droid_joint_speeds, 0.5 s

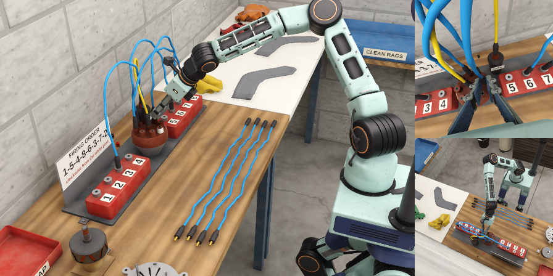R joints -131 -46 -114 97 -77 36 49, 708 -48 144, 63 -1 -78, 0 -100 1, 16. Torso joints 311. Base. Camera 52 1094 924, 32 -76 -56, -93 -38 -2

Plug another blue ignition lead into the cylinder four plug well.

[0.05, 0.04, 0.03, 0.07, 0.03, 0.00, 0.03, 0.83, 0.000, 0.000, 0.000, 0.000]
